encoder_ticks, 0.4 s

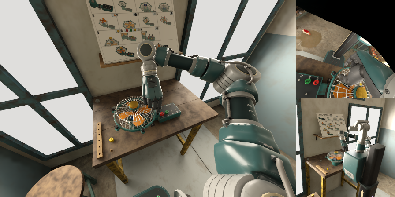R joints 99 49 -87 101 135 -113 -102, 347 -171 176, 2 -5 -100, -97 23 -3, 19, tips 15 23 125, 15 71 126, 6 43 74, -10 40 66, -22 39 59. Torso joints 556. Base. Head -21 43. Camera 70 -33 492, 71 -26 -66, -36 -93 -2
3178,2606,1059,3202,3579,757,890,19,15,23,125,15,71,126,6,43,74,-10,40,66,-22,39,59,556,0,0,2048,1811,2543

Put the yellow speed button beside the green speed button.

3209,2406,1052,3178,3628,817,979,19,15,23,125,15,70,126,7,44,74,-10,40,66,-21,39,59,557,0,0,2048,1811,2543
